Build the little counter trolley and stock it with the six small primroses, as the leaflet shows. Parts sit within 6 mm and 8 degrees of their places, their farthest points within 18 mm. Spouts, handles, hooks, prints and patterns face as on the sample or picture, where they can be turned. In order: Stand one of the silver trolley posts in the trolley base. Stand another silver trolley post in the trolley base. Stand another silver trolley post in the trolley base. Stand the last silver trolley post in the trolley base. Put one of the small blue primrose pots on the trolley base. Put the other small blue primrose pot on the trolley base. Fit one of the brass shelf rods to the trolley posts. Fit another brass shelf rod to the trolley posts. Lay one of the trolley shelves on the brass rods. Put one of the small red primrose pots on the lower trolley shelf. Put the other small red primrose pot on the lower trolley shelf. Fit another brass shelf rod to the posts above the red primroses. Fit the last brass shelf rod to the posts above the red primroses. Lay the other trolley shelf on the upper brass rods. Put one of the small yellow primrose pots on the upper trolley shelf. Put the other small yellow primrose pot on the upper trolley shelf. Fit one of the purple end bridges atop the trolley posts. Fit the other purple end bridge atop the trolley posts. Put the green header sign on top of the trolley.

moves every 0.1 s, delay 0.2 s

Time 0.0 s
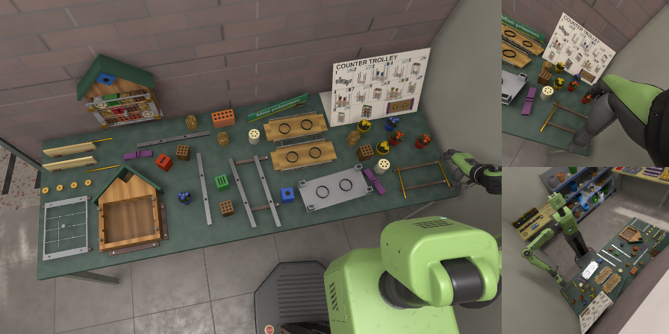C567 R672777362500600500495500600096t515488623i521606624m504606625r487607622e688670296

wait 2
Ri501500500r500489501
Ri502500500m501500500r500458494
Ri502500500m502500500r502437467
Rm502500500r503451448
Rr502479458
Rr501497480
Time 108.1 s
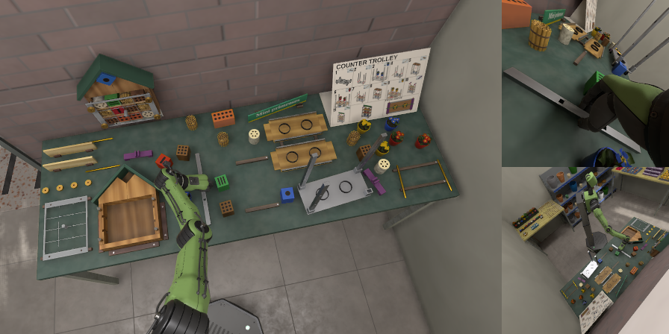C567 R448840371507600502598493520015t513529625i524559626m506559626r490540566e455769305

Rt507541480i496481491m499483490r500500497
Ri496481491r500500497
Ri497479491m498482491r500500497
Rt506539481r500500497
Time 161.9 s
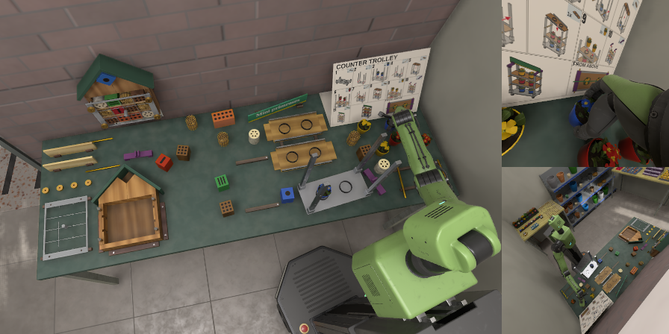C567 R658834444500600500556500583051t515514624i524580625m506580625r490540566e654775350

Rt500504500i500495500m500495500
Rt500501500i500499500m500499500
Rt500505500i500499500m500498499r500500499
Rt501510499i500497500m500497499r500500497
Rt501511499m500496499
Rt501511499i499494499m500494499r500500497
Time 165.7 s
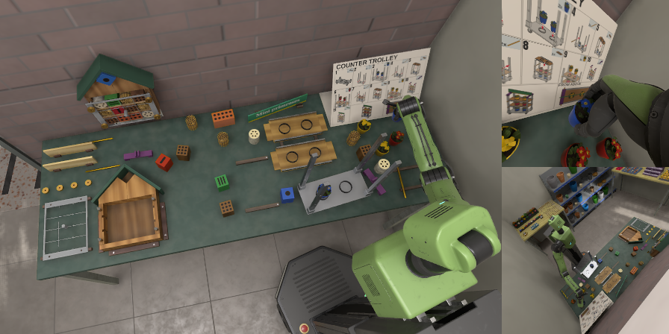C567 R658811445504600501559497581044t515516624i523576625m506576625r490538560e658771352

R501462512503501500500
R503455514504501499500
R505452513504501499500
R507452510503502499500
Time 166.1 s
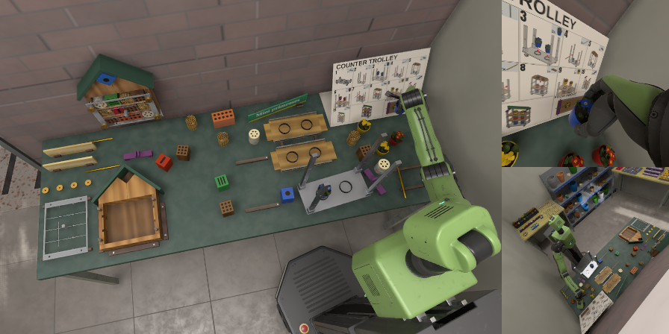C567 R658801449504600504560494580044t515516624i523576625m506576625r490538560e658768356

R509452508503502499500
R511452506503502499500
R514452504503503499500
R516452502502503499500
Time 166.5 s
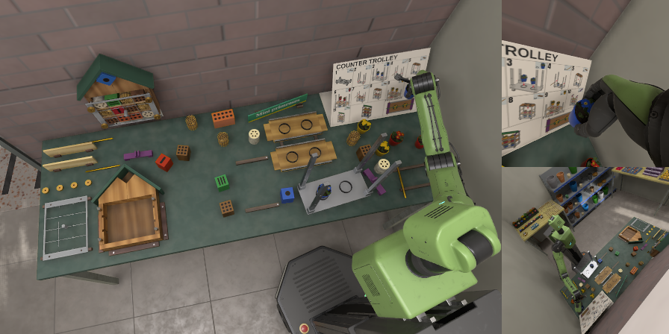C567 R662778454506599509562489578044t515516624i523576625m506576625r490538560e659758363

R517455500502503499500
R518460498502503499500
R516467496502503499500
R514474496501502499500
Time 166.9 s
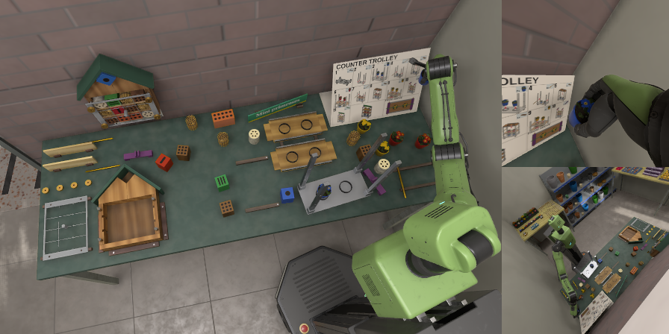C567 R669758455508599512565485575044t515516624i523576625m506576625r490538560e662750367

R510483497500501499500
R506490498500501499500
R502496499
hold
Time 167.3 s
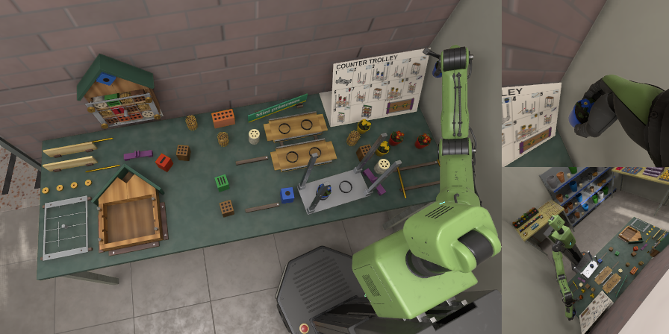C567 R674748454510599513567484572044t515516624i523576625m506576625r490538560e664746368

hold
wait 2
B500500502
B500500507
B500500510
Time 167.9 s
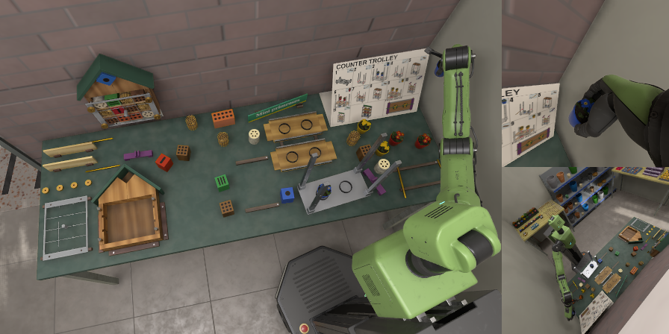C567 R674748454510599513567483572044t515516624i523576625m506576625r490538560e664746368

B499500508
B494500509
B485500517
B474499530
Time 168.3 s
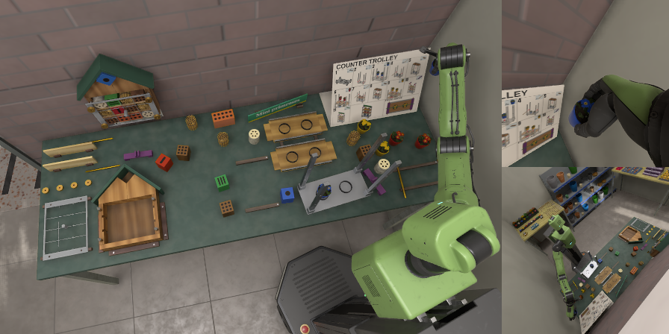C567 R670748455510599513565483574044t515516624i523576625m506576625r490538560e662746369

B463499542
R498497497 B454498552
B446497561
B439496569
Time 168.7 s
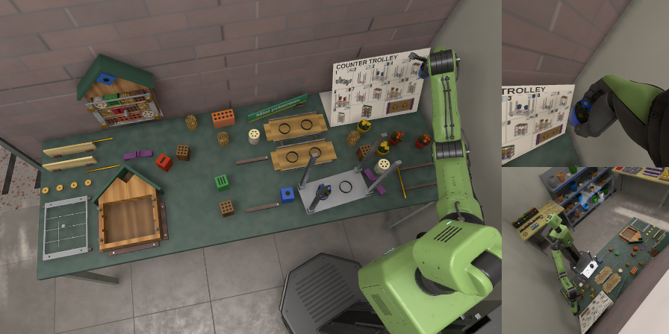C567 R654748449508599514556483581044t515516624i523576625m506576625r490538560e656746363

R500499499500500500500 B435496573
B433495575
B432495577
B434495574
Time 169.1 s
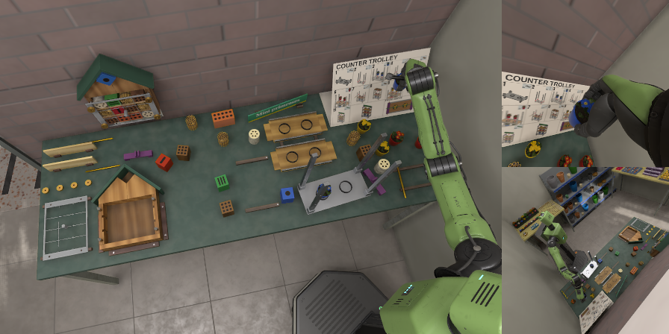C567 R627748433505599516537483591044t515516624i523576625m506576625r490538560e648746350

B437496570
B442496565
B448497558
R499501501 B456497549
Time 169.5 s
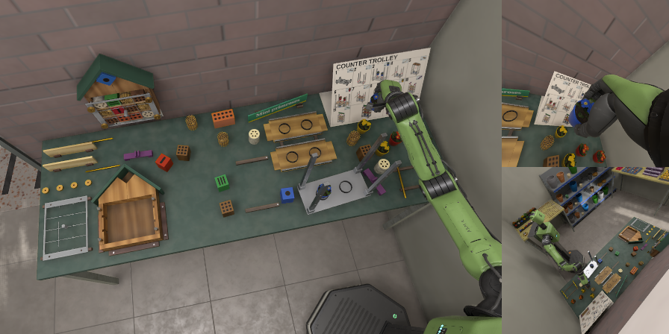C567 R605747411501599517517483597044t515516624i523576625m506576625r490538560e643746335

B466498538
R499501502 B477499526
R499501502 B487499512
R500501502
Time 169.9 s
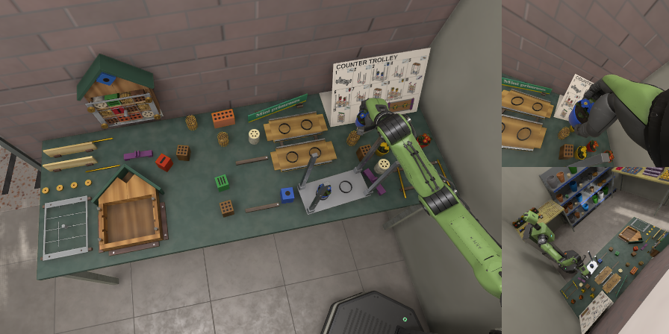C567 R595747397499599517505483598044t515516624i523576625m506576625r490538560e641746326

hold
hold
hold
hold
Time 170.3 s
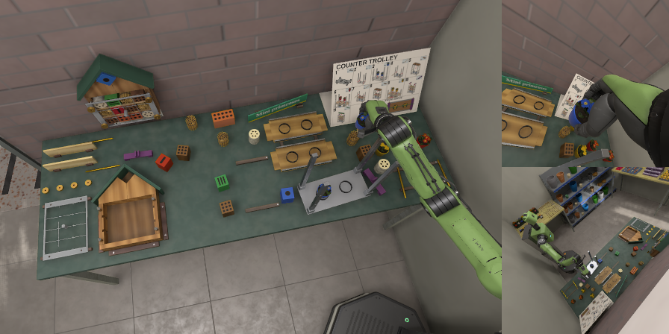C567 R595748397499599517504483599044t515516624i523576625m506576625r490538560e642746326

hold
hold
hold
R497503498
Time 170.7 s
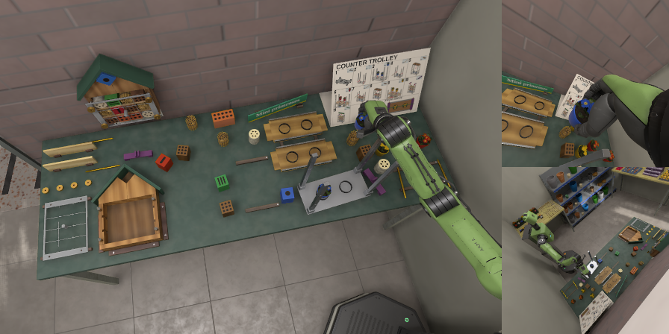C567 R595748397499599517504483599044t515516624i523576625m506576625r490538560e642746326

R494508494
R490518488500499501500
R488527483500499502500
R487536478
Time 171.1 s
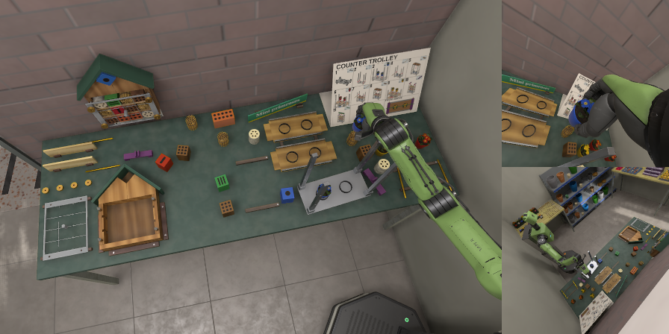C567 R593750395499599517504484599044t515516624i523576625m506576625r490538560e641747325

R488542475498500502500
R492546475497501502500
R496546477497502502500
R500547478496503501500
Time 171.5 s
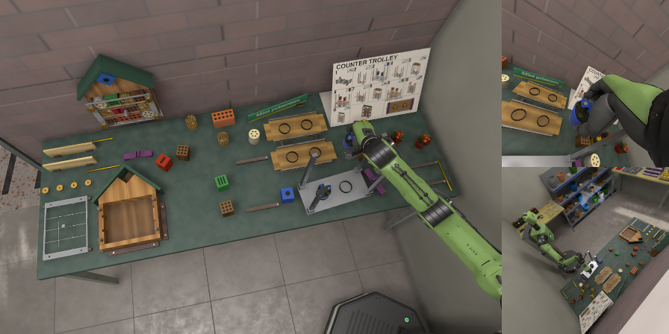C567 R587769385495599515504486599044t515516624i523576625m506576625r490538560e645759319

R503548480495503501500
R507549481494504500500
R511548482494505500500
R514547484494506499500
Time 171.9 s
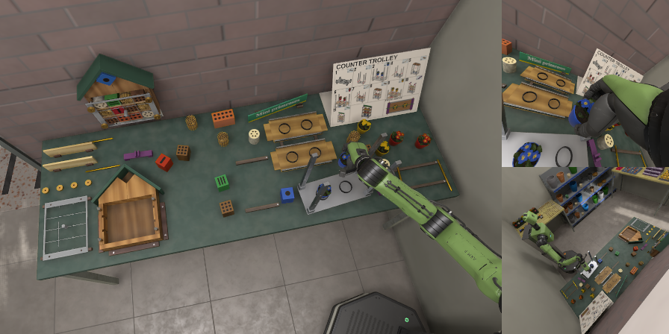C567 R588790376495600508509492599044t515516624i523576625m506576625r490538560e650769312

R515544486495506498500
R514537490495505498500
R513530492496504498500
R509519495498503499500
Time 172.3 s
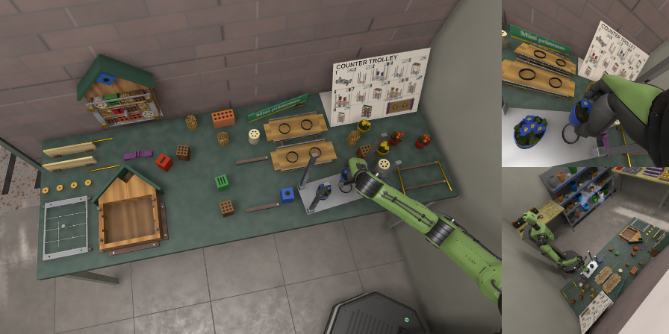C567 R595809370497600501517500598044t515516624i523576625m506576625r490538560e655775307

R506511497499502499500
R503505499
hold
hold
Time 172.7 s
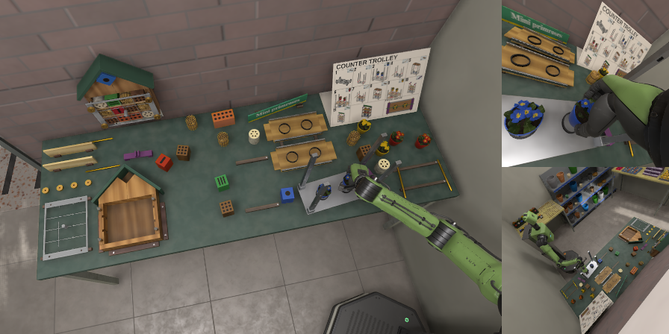C567 R598815368498600498520502598044t515516624i523576625m506576625r490538560e657776306

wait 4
R500504500500499500500
R501509500
R501514500500498500500
R501515501500497500500
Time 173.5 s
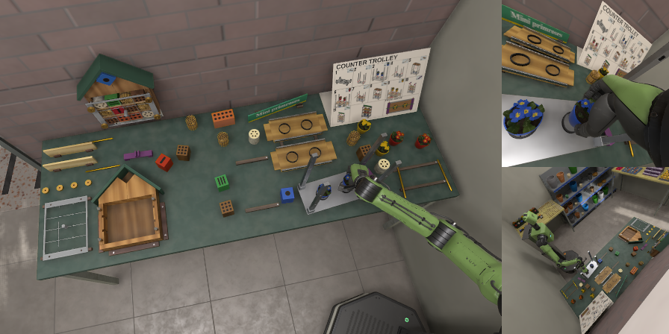C567 R598816368498600498520502598044t515516624i523576625m506576625r490538560e657776305

R501513501500497500500
R500509500501497501500
R500507499
R500505499500498500500
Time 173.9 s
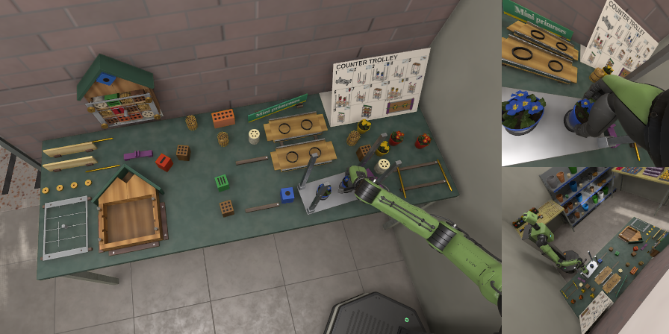C567 R598822369498600498516502599044t515516624i523576625m506576625r490538560e658778304

R500503500
R500501500
hold
hold
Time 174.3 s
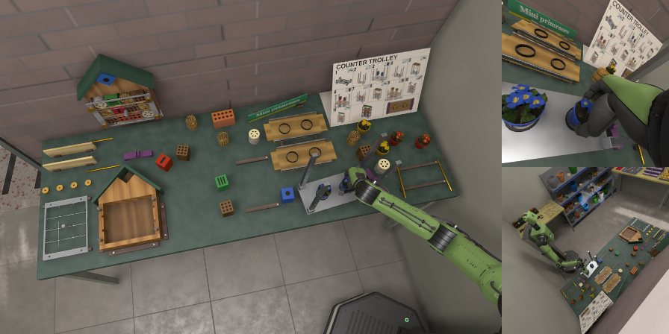C567 R598824368498600499513502599044t515516624i523575625m506575625r490538560e659778304

Rt498493500i500505500m500503500r500499501
Rt497491500m501505501
Rt498491499i499505500m501505501
Rt498492499i499505500m500505501r500499501
R499500500t499497500i499505500m499504500
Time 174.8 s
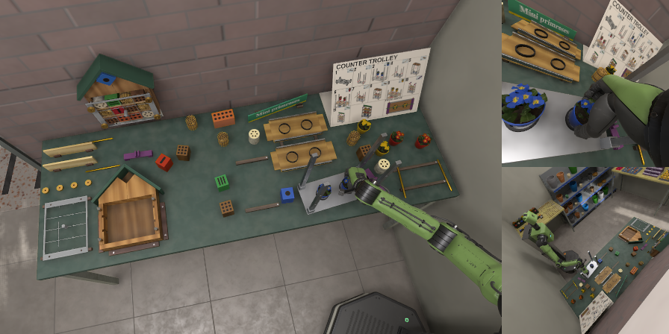C567 R598824368498600499514502599052t514511624i523579625m506578625r490537561e659778304

Rt500500501i499505500m498503500
Ri499505500m498503500
Rt500502500m499503500
Rt500501500i499503500m499503500
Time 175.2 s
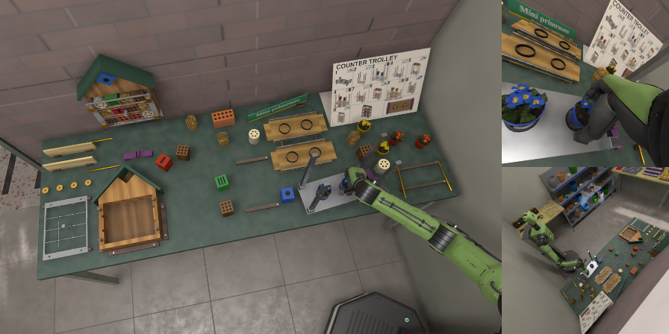C567 R598824369498600499514502599064t512506624i522586625m505584626r490536562e659778304

Rm500503500
Rm500503499
hold
R500499500
R500494500500502500500m500501500
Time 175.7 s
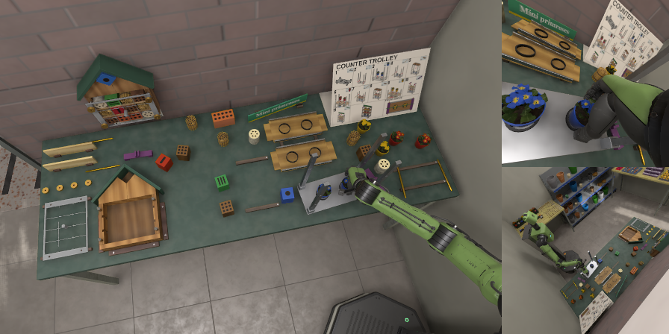C567 R598824369498600499514502599067t512507624i521589625m504588625r490536562e659778304

R500487500500503500500
R500481500500504500500
R500476500500506500500
R499469501500507500500
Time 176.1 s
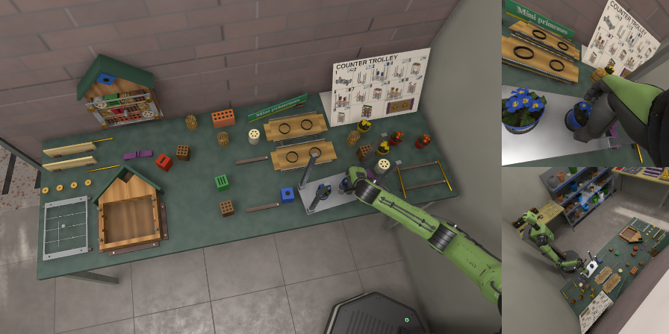C567 R598820369498600499517502599068t512507624i521589625m504589625r490536562e658777305

R497462502501507501500
R491456504503505503500
R485452506504501505500
R482451507505499506500
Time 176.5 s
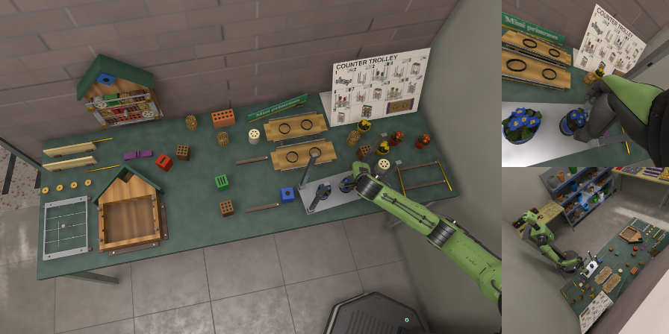C567 R597808369497600500525501597068t512507624i521589625m504589625r490536562e656774308

R481450506505498506500
R481451503505497506500
R481450501505496506500
R481451499505495506500
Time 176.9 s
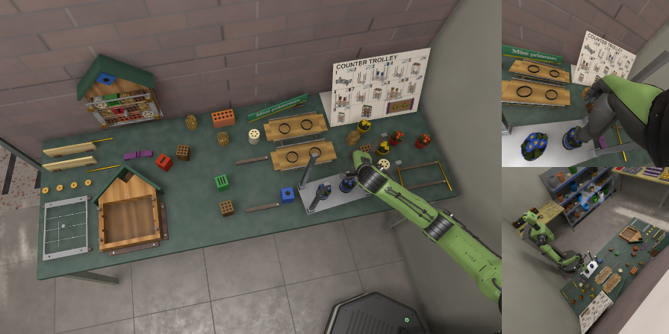C567 R589785372488599507525496597068t512507624i521589625m504589625r490536562e649767313

R480450498505495507500
R480451495504494506500
R481451492504493506500
R480453489504493506500
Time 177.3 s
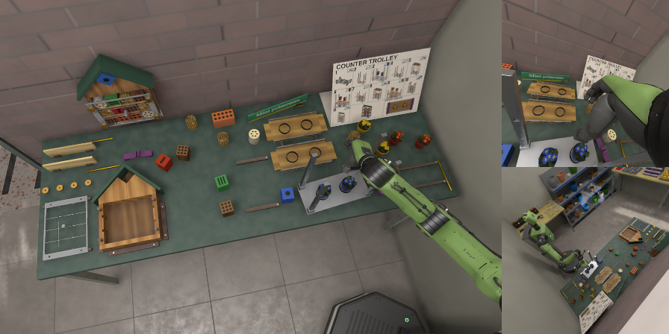C567 R580763372477596513518491598068t512507624i521589625m504589625r490536562e641761316

R481456488503492505500
R483464488502492504500
R485472489502494503500
R489482491501495502500
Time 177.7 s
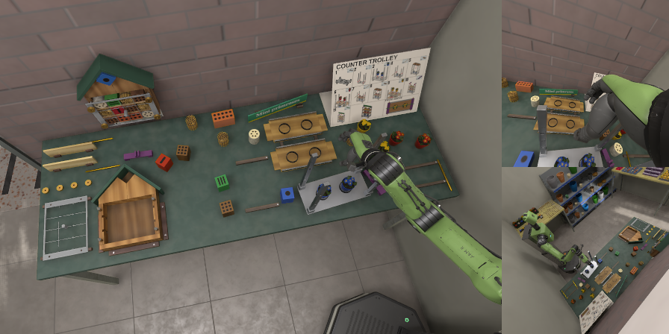C567 R572744368469594515508487599068t512507624i521589625m504589625r490536562e632755317

R494489494501497501500
R497495497
hold
hold
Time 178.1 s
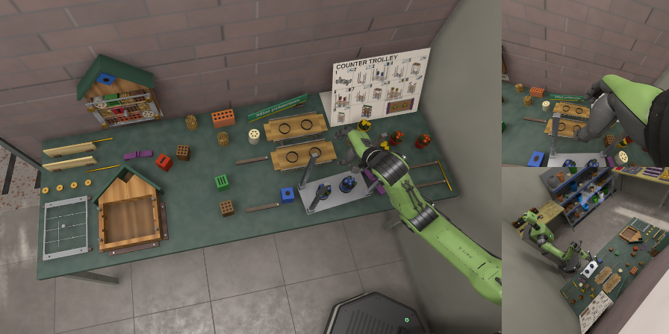C567 R568736365465593515502485599068t512507624i521589625m504589625r490536562e628753316

hold
R500500500500500500500
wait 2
R500500501
hold
R500500500
hold
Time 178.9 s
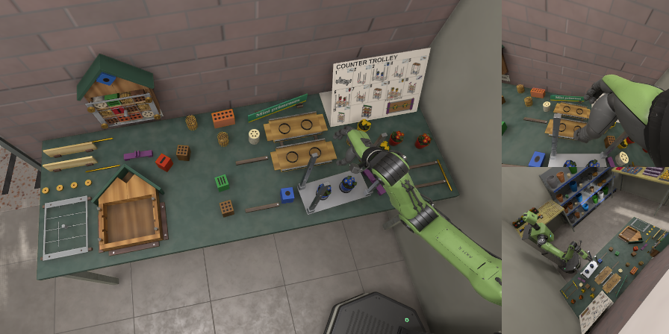C567 R568737365465593515502485599068t512507624i521589625m504589625r490536562e628753316

hold
Rt500498500i499503500m500495499
Rt501492500i498508500m500475490r500500501
Rt502487500i496512500m501461472r500502502
Rt503488500i496510499m502464458r500503503
Rt502490499i497506499m502480466r500503503
Rt501493499i498503499m501494483r500503502
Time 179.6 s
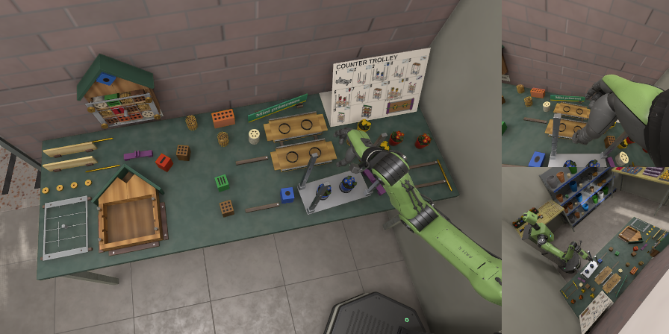C567 R568737365465593515502485599067t514496625i518601625m504555605r490537563e628753316

Rm500498493
Rm500500495
Rm500500495 B501500499
B503500492
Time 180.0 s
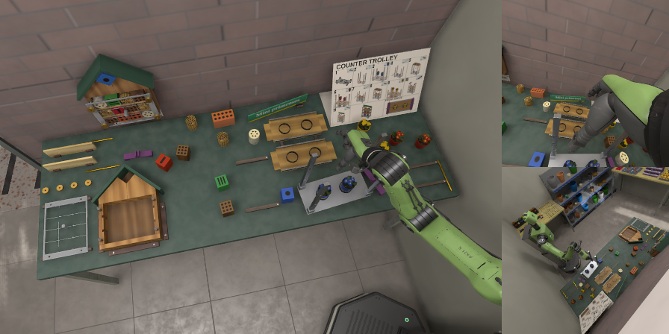C567 R568737365465593515502485599071t515488623i515605624m506543578r490540566e628753316

Rm500500499 B508500481
B513500468
R500501502 B518499458
R500501502 B522499449
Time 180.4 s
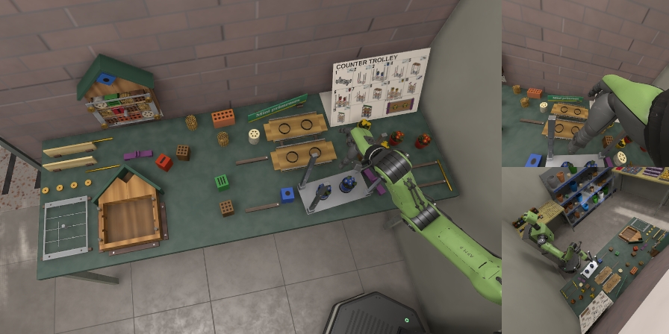C567 R574736370466593517507485599071t515487623i515605624m506543574r490541566e633753320

B525499442
B527499437
R501500500500500500500 B528499433
B528499432
